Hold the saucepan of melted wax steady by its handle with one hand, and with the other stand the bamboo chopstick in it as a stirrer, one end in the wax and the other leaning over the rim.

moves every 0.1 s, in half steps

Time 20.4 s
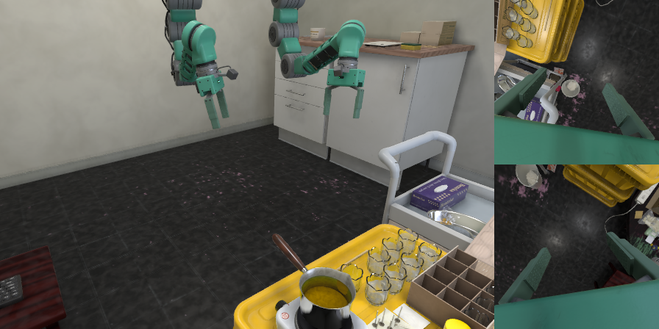C525 R476579503522597495481499402104e436555589 L573580519491597478434511575104e547553616

hold
B501499497
B503495489
B505490478
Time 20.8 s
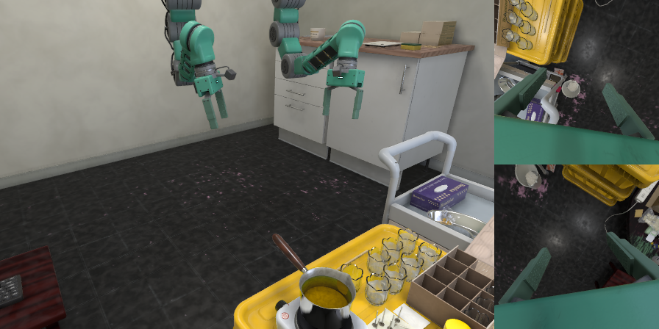C525 R475579503522597495480499402104e436555589 L572580518491597478435511575104e547553614

B508484467
B510479456
B512475447
B514471439
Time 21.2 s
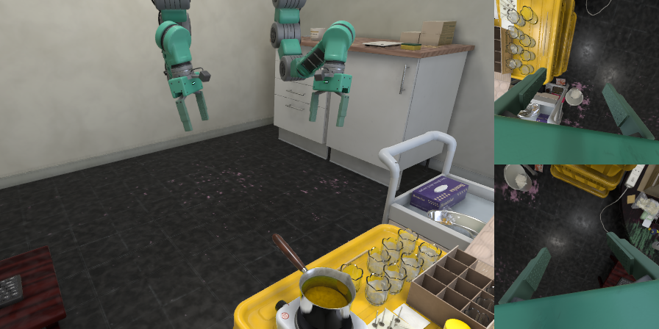C525 R458579497521597492468499405104e430555588 L557580501489597479445511583104e543553599

B516468432
B514465426
B512461421
B512459419
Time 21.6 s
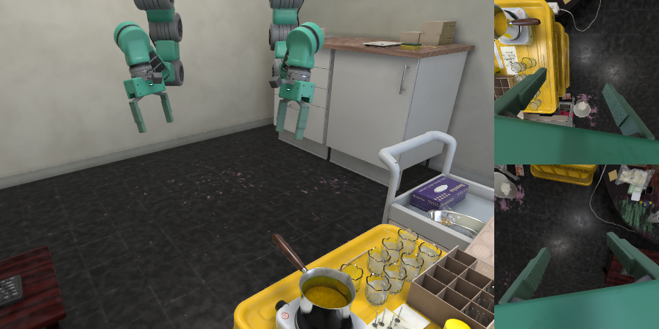C525 R423579494519597487446499416104e419555589 L519580473484597483467511594104e533553575

B514460420
B516462421
B517463421
B516465425
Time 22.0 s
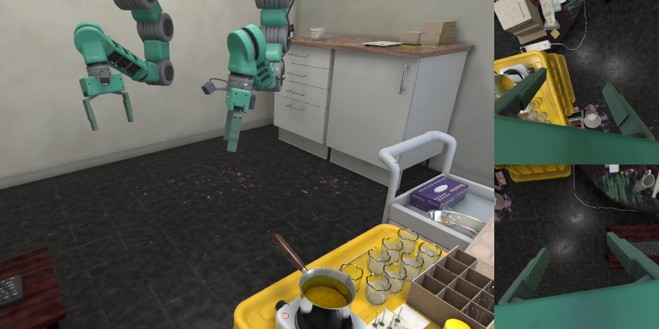C525 R389579498515597483428499431104e408555592 L479580456480597487489511599104e515553552

B515467430
B514470438
B513475446
B511479455
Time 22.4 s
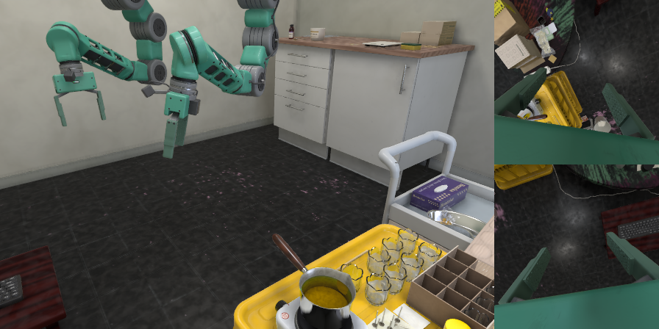C525 R365579506512597481417499444104e400555595 L445580449478597491507511599104e497553536

B508484465
B505489476
B503494487
hold
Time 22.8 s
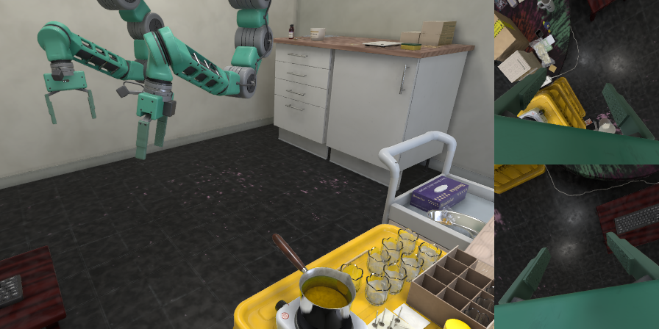C525 R357579511511597480414499450104e396555597 L434580448478597492513511599104e489553531

hold
hold
hold
hold
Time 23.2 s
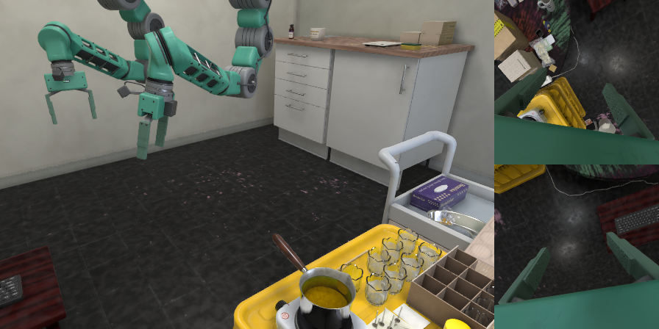C525 R358579510511597480414499450104e396555597 L434580448478597492513511599104e489553531

hold
hold
R516496490500500502500 L516500501502498500460
R537494480499500504500 L535500503502496502460
